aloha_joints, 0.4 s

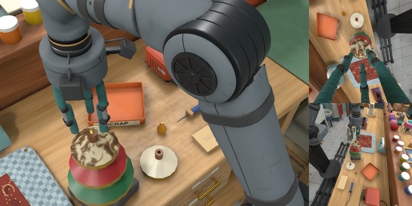R joints 38 -53 22 80 -28 93 -127, 546 1 316, 0 0 -100, -91 -41 0, 48. Torso joints 848. Camera 142 171 890, 48 -40 -78, -63 -78 1
[0.666, -0.933, 0.390, 1.401, -0.485, 1.617, -2.212, 0.38, 0.848]

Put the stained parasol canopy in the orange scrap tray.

[0.680, -0.946, 0.401, 1.426, -0.465, 1.571, -2.194, 0.26, 0.848]
